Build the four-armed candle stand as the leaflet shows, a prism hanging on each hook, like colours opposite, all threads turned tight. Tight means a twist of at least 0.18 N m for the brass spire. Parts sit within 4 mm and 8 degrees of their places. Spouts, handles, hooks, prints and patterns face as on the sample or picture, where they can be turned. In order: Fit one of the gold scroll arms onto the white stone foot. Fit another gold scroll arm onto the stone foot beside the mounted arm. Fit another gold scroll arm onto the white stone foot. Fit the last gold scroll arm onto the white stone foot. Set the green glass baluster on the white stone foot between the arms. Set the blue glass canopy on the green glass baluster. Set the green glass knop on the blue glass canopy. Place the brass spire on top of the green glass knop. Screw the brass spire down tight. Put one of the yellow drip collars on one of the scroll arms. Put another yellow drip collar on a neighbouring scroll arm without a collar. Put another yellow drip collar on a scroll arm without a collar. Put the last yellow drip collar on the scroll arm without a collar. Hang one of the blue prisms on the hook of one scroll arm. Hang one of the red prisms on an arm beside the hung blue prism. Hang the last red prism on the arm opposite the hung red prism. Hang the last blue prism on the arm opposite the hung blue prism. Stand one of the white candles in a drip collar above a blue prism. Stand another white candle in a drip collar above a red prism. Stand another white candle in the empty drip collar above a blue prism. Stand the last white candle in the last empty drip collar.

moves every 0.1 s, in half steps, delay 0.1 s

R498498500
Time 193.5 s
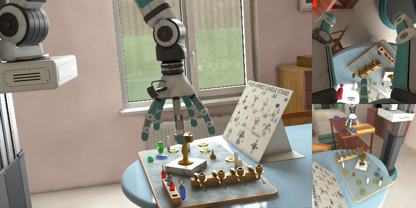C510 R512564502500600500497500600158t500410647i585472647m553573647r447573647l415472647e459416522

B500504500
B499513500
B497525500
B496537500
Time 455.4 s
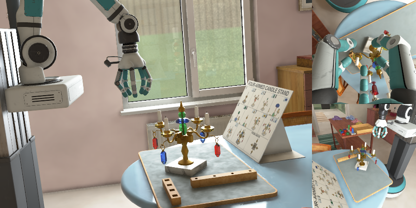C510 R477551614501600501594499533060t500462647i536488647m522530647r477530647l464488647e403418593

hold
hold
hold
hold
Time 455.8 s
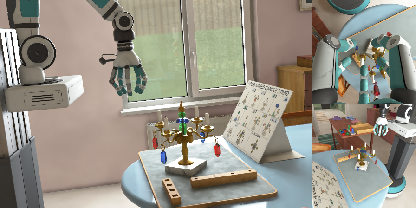C510 R475550612501600500594499533060t500462647i536488647m522530647r477530647l464488647e402418593

hold
R499500496
R501500496
hold
hold
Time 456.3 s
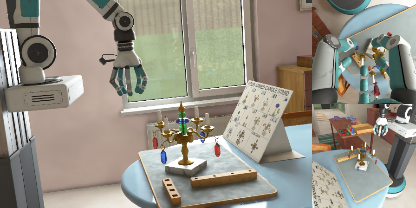C510 R476550612501600500594499533060t500462647i536488647m522530647r477530647l464488647e402418593

hold
hold
hold
hold
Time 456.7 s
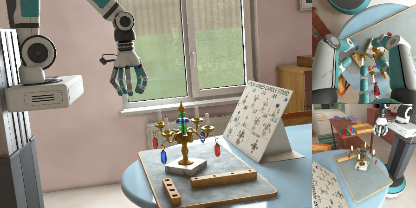C510 R476550612501600500594499533060t500462647i536488647m522530647r477530647l464488647e402418593

hold
hold
hold
hold
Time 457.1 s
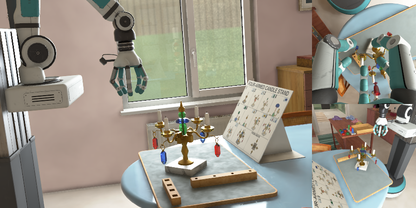C510 R476550612501600500594499533060t500462647i536488647m522530647r477530647l464488647e402418593

done
